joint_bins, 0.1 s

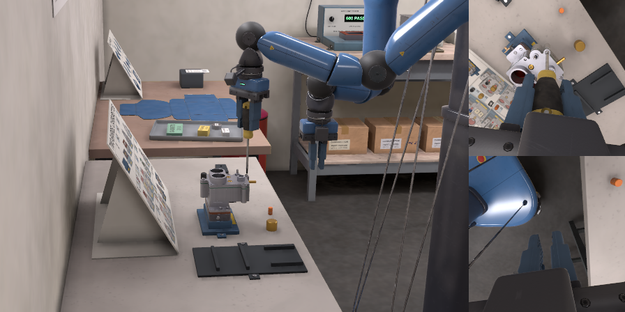R joints -25 -12 115 0 -103 -45, 333 -98 133, 0 -1 -100, 94 -33 0, 14. L joints -35 38 72 0 -109 -125, 542 -107 264, 0 0 -100, -34 94 0, 31. Torso joints 840. Base. Camera 1401 1511 746, -43 -85 -30, -89 45 2

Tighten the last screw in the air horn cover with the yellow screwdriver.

128 128 128 128 128 128 39 128 128 128 128 128 173 0 128 128 128 128
